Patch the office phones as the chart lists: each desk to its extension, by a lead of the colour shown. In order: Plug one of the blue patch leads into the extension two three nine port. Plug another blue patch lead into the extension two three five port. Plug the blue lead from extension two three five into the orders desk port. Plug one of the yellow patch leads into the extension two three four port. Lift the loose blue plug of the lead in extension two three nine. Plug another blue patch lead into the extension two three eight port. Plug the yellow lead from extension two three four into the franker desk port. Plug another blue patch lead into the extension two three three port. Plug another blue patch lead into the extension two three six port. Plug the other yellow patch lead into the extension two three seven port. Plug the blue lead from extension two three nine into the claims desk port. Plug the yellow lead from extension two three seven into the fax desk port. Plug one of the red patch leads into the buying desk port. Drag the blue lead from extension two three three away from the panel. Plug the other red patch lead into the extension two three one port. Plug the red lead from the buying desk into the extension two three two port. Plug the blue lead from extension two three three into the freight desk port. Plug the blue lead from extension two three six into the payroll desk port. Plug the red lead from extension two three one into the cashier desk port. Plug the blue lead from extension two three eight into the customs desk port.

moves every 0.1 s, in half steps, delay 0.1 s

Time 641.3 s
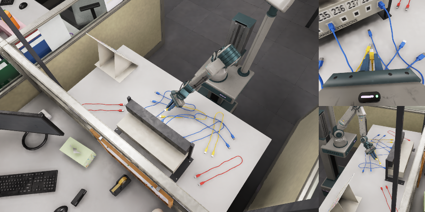C562 R501842431438572470456500590013e584725448

R514398485500492500500
R526406474500484500500
R547432456500474500500
R563466443500466500500
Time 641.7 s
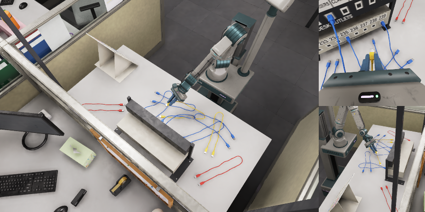C562 R504821428439572466452500587013e592712472

R570508435500462500500
R563540436499462502500e489510469
R541564432499468502500
R517574425500476500500
